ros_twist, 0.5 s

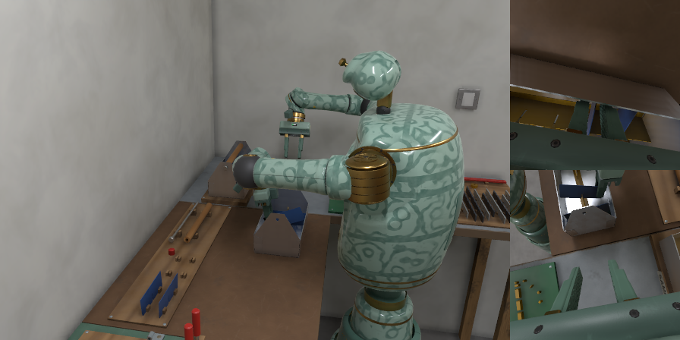R 403 -314 191, -9 47 -88, 99 17 -1, 38. L 406 -79 38, -21 -4 -98, 17 -99 0, 16. Base. Camera -59 1295 786, 33 -87 -37, -93 -36 1

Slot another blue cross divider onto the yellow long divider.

right_twist: {linear: {x: 0.000, y: 0.000, z: 0.000}, angular: {x: 0.00, y: 0.00, z: 0.00}}
right_gripper: {position: 0.038}
left_twist: {linear: {x: 0.011, y: 0.044, z: 0.117}, angular: {x: 0.01, y: -0.01, z: -0.18}}
left_gripper: {position: 0.016}
cmd_vel: {linear: {x: 0.000, y: 0.000}, angular: {z: 0.000}}
